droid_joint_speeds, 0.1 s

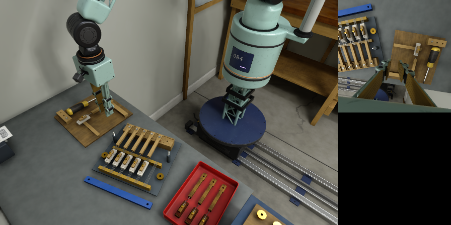R joints 15 53 89 1 38 -17, 868 -218 110, 0 1 -100, 2 -100 -1, 28. Torso joints 148. Base. Camera 1207 422 785, -53 -46 -72, -66 75 1

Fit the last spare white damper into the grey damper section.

[0.26, 0.08, -0.16, -0.07, 0.04, -0.17, 0.84, 0.000, 0.000, 0.000, 0.00]
